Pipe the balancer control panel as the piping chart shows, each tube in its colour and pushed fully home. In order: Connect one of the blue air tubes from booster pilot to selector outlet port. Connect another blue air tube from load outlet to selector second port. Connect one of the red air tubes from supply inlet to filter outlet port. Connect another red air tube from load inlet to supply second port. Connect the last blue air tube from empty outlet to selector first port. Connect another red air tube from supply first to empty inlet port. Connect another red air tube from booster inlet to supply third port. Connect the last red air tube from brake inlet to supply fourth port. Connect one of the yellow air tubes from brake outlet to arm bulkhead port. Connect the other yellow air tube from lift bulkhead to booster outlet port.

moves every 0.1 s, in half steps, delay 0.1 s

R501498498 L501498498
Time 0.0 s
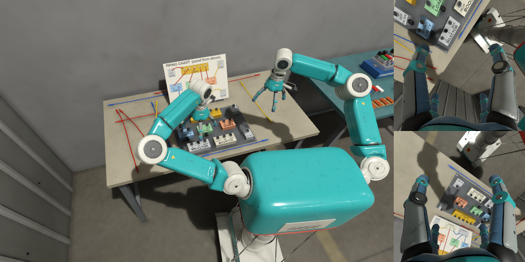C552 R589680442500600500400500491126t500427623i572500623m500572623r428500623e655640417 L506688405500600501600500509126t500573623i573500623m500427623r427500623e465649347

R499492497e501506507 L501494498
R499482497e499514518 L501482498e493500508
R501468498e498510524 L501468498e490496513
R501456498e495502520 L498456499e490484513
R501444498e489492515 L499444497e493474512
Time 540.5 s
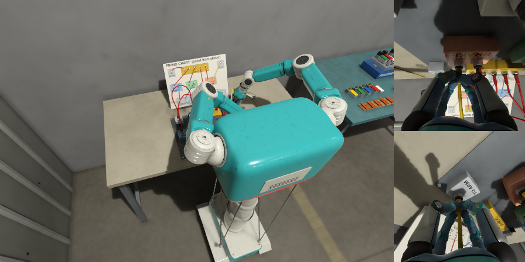C552 R564750506475597506410479461005t500490622i509500623m500509622r490500622e635661479 L557750472478572565447547430001t500502619i506500623m500488621r488500621e511667434

R500500500t500497499i502500499m500502499r497500499 L501498498t500521504i520500501m500485503r485500503
Rt500497499i503500499m500503499r497500499 Lt500519504m500484503r484500503
Rt500488501i514500500m500514500r489500501 Lm500491501r491500501
Rt500488502i519500500m500516501r487500502 Lm500497500r497500500
Rt500490501i514500500m500512501r489500501 Lm500501500
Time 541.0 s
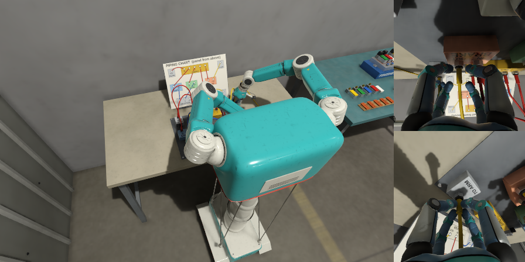C552 R564750507475597506410479461023t500481622i517500623m500517622r482500622e635661479 L557750472478572565447547430040t500526623i525500623m500472623r472500623e511667434

Ri506500500 Lr501500500
Rt500498500r497500500
hold
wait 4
R503496497 L501496496
R521486488 L506486483498502499500
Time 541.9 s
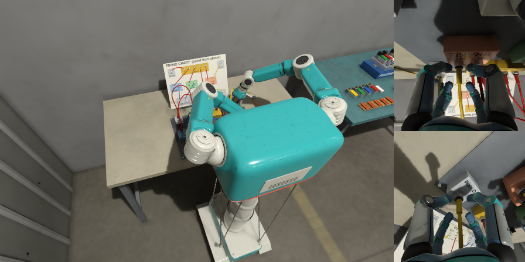C552 R564750506475597506410479461039t500474623i527500623m500526623r474500623e635661479 L557750471478572565447547430040t500527623i526500623m500473623r473500623e511667434

R545474479499502497500 L511472468498506499500
R569458470496510488500 L514448465496518499500
R581450466491520478500 L514424471494530498500
R578462474485528470500e522466497 L510416482494540498500e458418501
R574482481479532463500e499474497 L506422489494546498500e449418495
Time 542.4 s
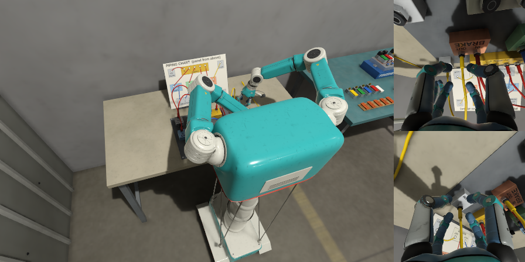C552 R582741500489599502404490474039t500474623i527500623m500526623r474500623e646650478 L560735464493575566434546441040t500527623i526500623m500473623r473500623e505654435

R567498489475534462500e483490501 L506432494492546499500e446428490
R559508493474534464500e478508503 L504442493492546499500e448438487
R558514492472534465500 L504452493492546499500e451446483
R559514493469534466500 L504458495492546499500e456450481
R559514494468534470500 L503462497493546502500
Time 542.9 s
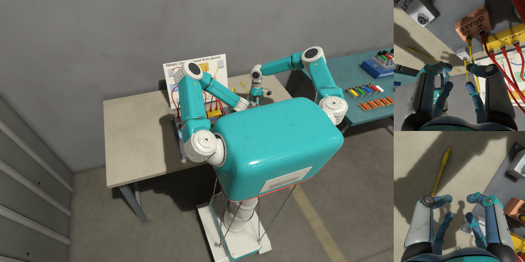C552 R599743497519595475402520504039t500474623i527500623m500526623r474500623e641652479 L562720463521579558415543471040t500527623i526500623m500473623r473500623e492637431

R561516495465534471500 L501462496493546502500
R559516494465534473500 L504464495492546504500
R559516494463534477500 L503464497492546504500
R549512493470526484500 L503470497495538503500
R535508495479518489500 L503476497496526501500
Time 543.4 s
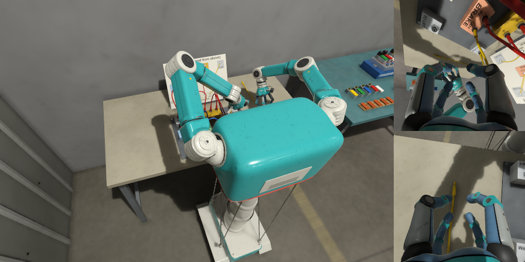C552 R615747495525576440413545521039t500474623i527500623m500526623r474500623e638667479 L563712462539583541409540506040t500527623i526500623m500473623r473500623e487623425

R518502498489510494500 L501486498497514501500
L501494498
R501496498500500500500
hold
hold
hold
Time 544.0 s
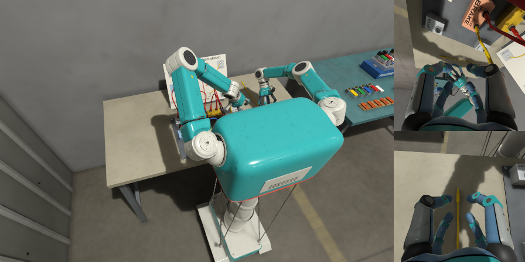C552 R617748495524573436416548523039t500474623i527500623m500526623r474500623e638670478 L564711461541583537409540511040t500527623i526500623m500473623r473500623e488620424

hold
L501498496
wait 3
R504510487m500499500r501500500
R510524476t500508498i489500497m500489496r512500496
R516538465t500503500i498500500m500497500r502500500e515508499
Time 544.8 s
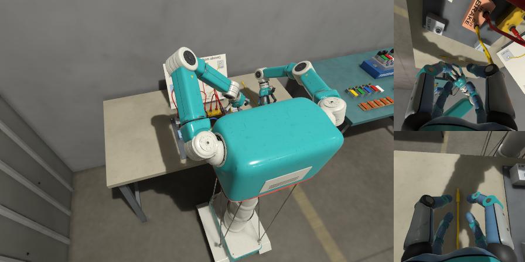C552 R617750493524573436416548523038t500474623i527500623m500526623r474500623e640670478 L564711461541583537409540511040t500527623i526500623m500473623r473500623e488620424

R520546460t500507498i491500497m500490497r510500497
R516552465t500515493i480500490m500480490r520500490
R510556476t500498501i502500501m500503501r497500501
R504542487500498500500i508500504
R502522494m500514506r486500506
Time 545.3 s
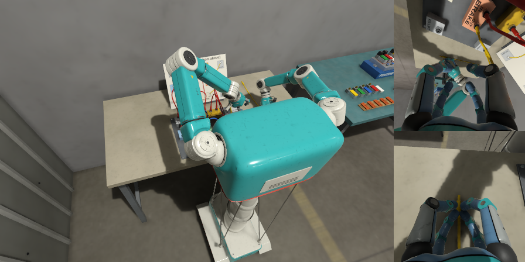C552 R621763485525572435416549522016t500483620i514500619m500513619r489500618e641677477 L564711461541583537409540511040t500527623i526500623m500473623r473500623e488620424

Rr490500504
Rm500508504r491500504
Rm500510504r489500504
Rm500511504r488500504
Rt500504500i496500500m500504504r496500504
Rt500505500i495500500m500501503r499500503
